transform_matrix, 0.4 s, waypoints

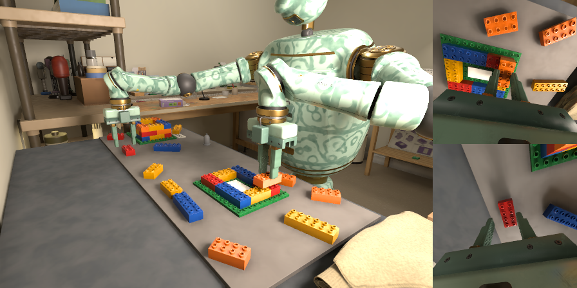R 651 -303 52, 0 2 -100, -100 2 0, 47. L 450 195 76, 0 1 -100, -4 100 1, 24. Base. Camera 868 601 323, -53 -79 -30, -83 55 0
right matrix: -0.024 -1.000 -0.002 0.651 -1.000 0.024 0.015 -0.303 -0.015 0.002 -1.000 0.052; gripper: 0.047
left matrix: -0.999 -0.036 0.002 0.450 -0.036 0.999 0.008 0.195 -0.002 0.008 -1.000 0.076; gripper: 0.024
base: 0.000 0.000 0.000

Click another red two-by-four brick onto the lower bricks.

right matrix: -0.015 -1.000 -0.001 0.644 -1.000 0.015 0.006 -0.304 -0.006 0.002 -1.000 0.050; gripper: 0.036
left matrix: -0.999 -0.036 0.002 0.454 -0.036 0.999 0.008 0.196 -0.002 0.008 -1.000 0.073; gripper: 0.000
